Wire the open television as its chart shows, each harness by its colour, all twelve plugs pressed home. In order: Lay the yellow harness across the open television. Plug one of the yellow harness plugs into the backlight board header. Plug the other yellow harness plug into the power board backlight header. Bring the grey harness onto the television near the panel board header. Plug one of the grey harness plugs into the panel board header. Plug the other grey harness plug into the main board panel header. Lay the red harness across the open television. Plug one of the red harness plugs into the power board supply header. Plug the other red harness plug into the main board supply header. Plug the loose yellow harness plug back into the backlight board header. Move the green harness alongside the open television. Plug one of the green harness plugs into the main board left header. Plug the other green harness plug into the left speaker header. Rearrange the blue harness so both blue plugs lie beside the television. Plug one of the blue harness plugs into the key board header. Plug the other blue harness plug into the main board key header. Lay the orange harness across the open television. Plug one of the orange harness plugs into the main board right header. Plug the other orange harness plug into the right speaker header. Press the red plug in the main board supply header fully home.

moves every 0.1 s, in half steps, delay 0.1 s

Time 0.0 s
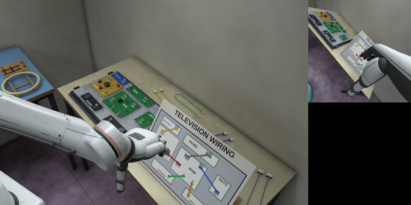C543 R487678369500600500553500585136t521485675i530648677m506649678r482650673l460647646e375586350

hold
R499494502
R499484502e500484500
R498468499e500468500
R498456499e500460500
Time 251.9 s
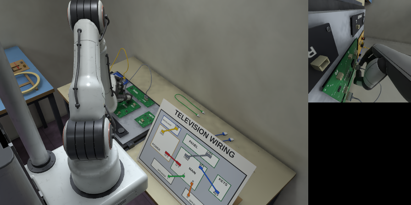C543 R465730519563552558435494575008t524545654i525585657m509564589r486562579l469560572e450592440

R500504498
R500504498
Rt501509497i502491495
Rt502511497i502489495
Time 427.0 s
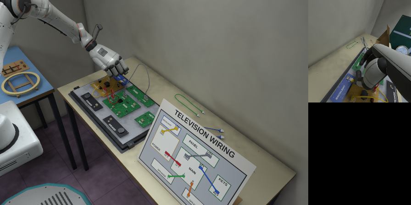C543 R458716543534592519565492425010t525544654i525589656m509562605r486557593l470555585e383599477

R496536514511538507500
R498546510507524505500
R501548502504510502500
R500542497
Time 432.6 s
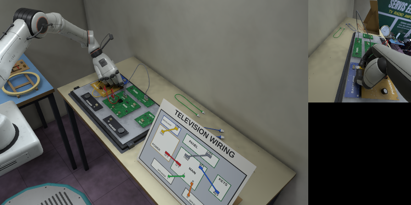C543 R455736548536592516540500409002t525549654i526582656m509563590r486560580l469559572e385619486

R507472499503490495500t501504499i501495498
R511460501505482491500t501502499i501497499m500500501r500500501l501499501
R520454502507470486500m500499503r500499502l501499502
R525458505509460482500i500497499m500499504r500499503l501498503
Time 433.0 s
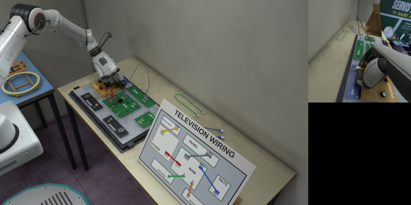C543 R458730548539590522550500413003t525549654i526582657m509564590r486561580l469559573e384609483

R522464508512456483500t500503499
R516472507511456485500t500504499i500496498
R512480508510456487500i501495498m500500499r500500499l501501499
R509488508509456489500t500505499m500500498r499501498
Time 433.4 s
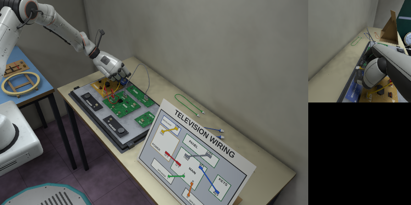C543 R462723552538583541575498434002t524549654i526582657m509563593r486560583l469558575e384598476

R506494508508458491500t501505498i501494497m500501497r499501497l500501498
R505498506506462492500
R502500506506462495500
R501500504505464496500m500500499r500501499l500500499
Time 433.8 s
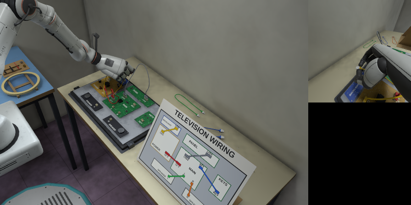C543 R463722555530579554590495457002t524549654i526582657m509564590r485561580l469559573e386594472

R500500503505464496500
R498500504503464497500
R500502503502464499500
R498500504503466500500
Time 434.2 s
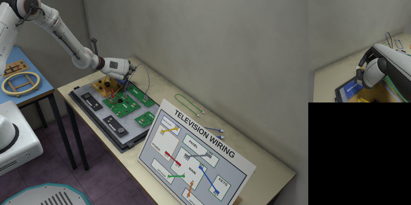C543 R462723557514577562599493487002t524549654i526582657m509564589r485561580l468559572e392592467

R496500501501466502500
R496496501500466500500
R496496501498468501500
R494496499497468503500
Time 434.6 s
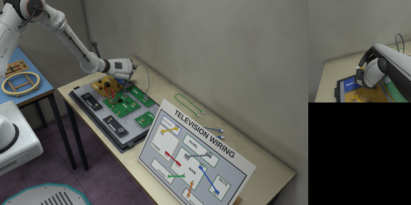C543 R460723557498578562599493512002t525549654i526582657m509564589r485561580l468559572e397592463

R496496498494468502500
R496496498493470501500
R497496497491472502500
R496496495488474502500
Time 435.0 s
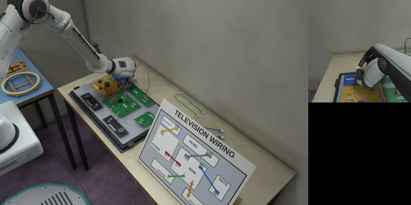C543 R459723557485581557595495532002t525549654i526582657m509564589r485561580l468559572e400591460

R499498493489478499500
R501504492489480499500
R507512489493484501500i501496498
R510520487497486503500t500504499
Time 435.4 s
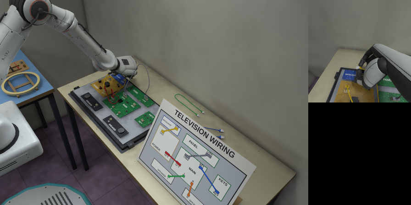C543 R458724555476586545587498548002t525549654i526582657m509564589r485561580l468559572e403591458

R510528484501486502500t500503499i501497499m500500501r500500501l501500501
R512530483504488502500t500502499m500499503r500499502l502499502
R508524485505492503500i500497499m500499504r500498503l502499503
R504516489504494502500t500503499r500499503
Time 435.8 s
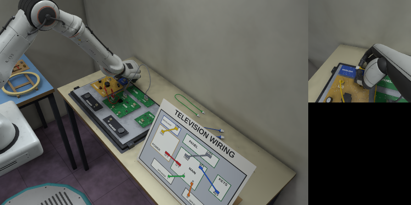C543 R460731552471586542582500557003t524549654i526582657m509564590r486561581l469559573e409596458

Rt500504499i500496498r500500501
Rt500503499i500497498m500500501
Rm500500502r500499501l500500501
hold
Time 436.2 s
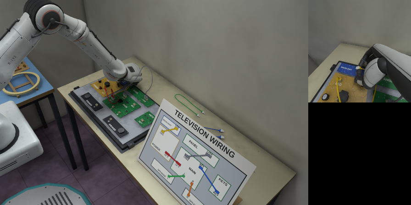C543 R461733551469585543580500559002t524549654i526582657m509563593r486560583l470558575e411598458

Rm500500502r500499502l501499502
R502498499
R502502499
R503506500
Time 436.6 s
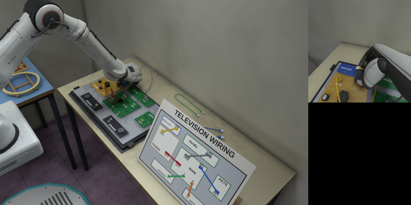C543 R461733551469585543581500559002t524549654i526582657m509563595r486559585l470557577e411599458

R502506499
R500506497
R497506497
R497508497
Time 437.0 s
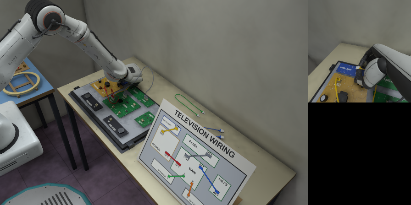C543 R461734551469585543581500559002t525549654i526582657m509563595r486559585l470557577e412600458

R499510498
R497512497
R497514497
R496516498
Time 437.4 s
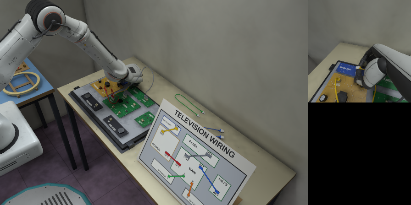C543 R462735551468585542581501559002t526548654i526582657m509563595r486559585l470557577e412600458

hold
hold
hold
R497504500
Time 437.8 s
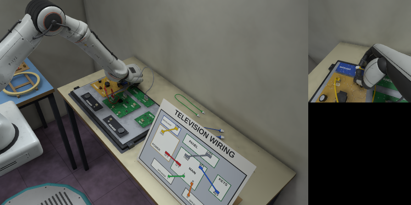C543 R462735551468585542581501559002t527549654i526582657m509563595r486559585l470557577e412600458

R497496503
R495494504503504497500
R495496504503510497500
R494498502503512497500
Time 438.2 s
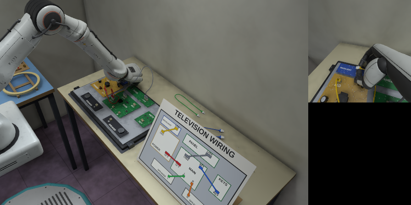C543 R461734552470585543583500556002t524549654i526582657m509563595r486559585l470557577e410599459

R496500501502510499500
R497502500500506500500
R499502498t501503499i500497499m500500501
R499502498
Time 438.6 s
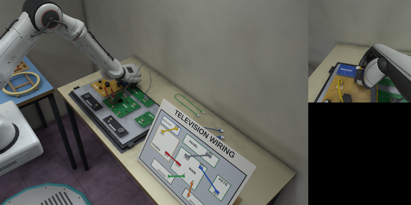C543 R461735553472585545585500552002t524549654i526582657m509563596r486559585l470557577e409599460

hold
hold
R499496498
R497492497
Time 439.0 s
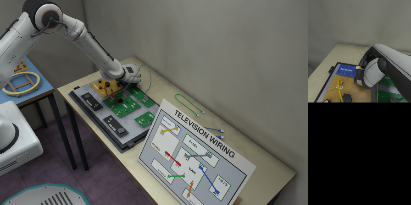C543 R461735553472585545585500552002t525549654i525582657m509562596r486559585l470557577e409599460

R497490497
R496490495
R496494495
R495498497
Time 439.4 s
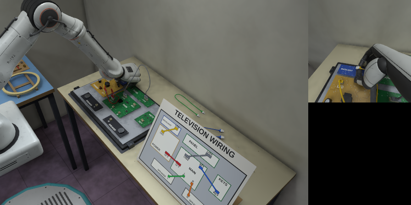C543 R460733552473585545585500552002t525549654i525582657m509562596r486559585l470557577e409598459

hold
R497498497
hold
hold
hold
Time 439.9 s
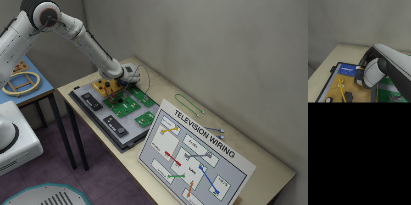C543 R459733552473585545585500552002t525549654i525582657m509562596r486559585l470557577e408597459

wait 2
R502500499
R502504499
R502506499
R499504498
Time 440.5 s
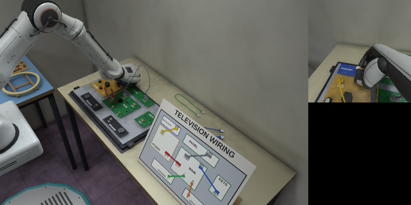C543 R460734552472585545585500552002t525549654i525582657m509562596r486559585l470557577e409598459

R499502498
R499504498
R499506498
R499508498
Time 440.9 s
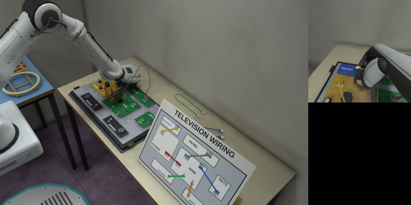C543 R460735552473585545585500552002t525549654i526582657m509562596r486559585l470557577e409598460

R499508498
R499498498
hold
hold
